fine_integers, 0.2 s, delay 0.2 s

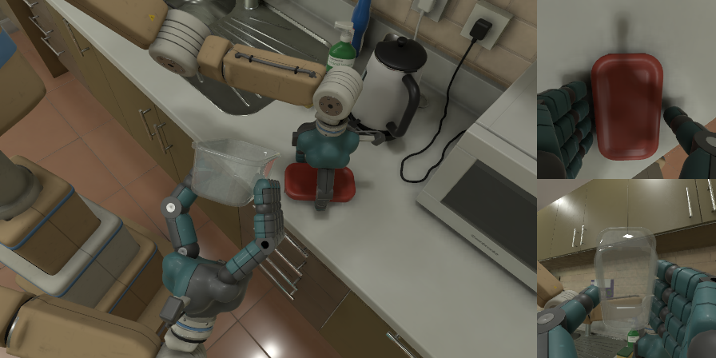R 545 124 326, -14 83 53, 99 17 0, 69, tips 0 -49 180, 43 46 183, 14 46 183, -14 46 183, -43 46 183. L 598 391 32, 2 -2 -100, 47 -88 3, 109, tips 0 69 181, 43 -66 184, 14 -66 184, -14 -66 184, -43 -66 184. Camera 703 -85 757, -24 48 -84, 88 48 2
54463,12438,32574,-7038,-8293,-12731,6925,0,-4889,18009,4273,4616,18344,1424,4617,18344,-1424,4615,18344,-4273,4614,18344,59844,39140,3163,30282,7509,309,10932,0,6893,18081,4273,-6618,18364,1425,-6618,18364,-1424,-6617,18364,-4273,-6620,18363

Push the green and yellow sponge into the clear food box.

54424,12358,32611,-7034,-8286,-12733,5426,0,-2712,17622,4273,3498,18253,1424,3499,18253,-1424,3498,18253,-4273,3497,18252,58389,41300,7016,31233,4704,757,10589,0,6627,18063,4273,-6337,18369,1424,-6349,18369,-1424,-6337,18369,-4273,-6322,18363
